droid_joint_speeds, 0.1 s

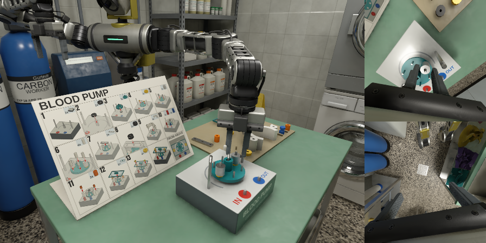R joints 122 52 -90 128 -59 98 -102, 295 -172 314, 0 0 -100, 0 100 0, 110. L joints 90 63 -99 50 96 -83 -11, 475 567 125, 1 -1 -100, -5 100 -1, 30. Torso joints 476. Base. Camera 1026 580 440, -88 -26 -40, -29 96 1

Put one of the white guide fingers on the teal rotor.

[0.01, -0.01, 0.00, 0.00, 0.01, 0.00, 0.01, 0.00, 0.41, 0.13, 0.04, 0.18, -0.14, -0.39, 0.05, 0.80, 0.000, 0.000, 0.000, 0.00]
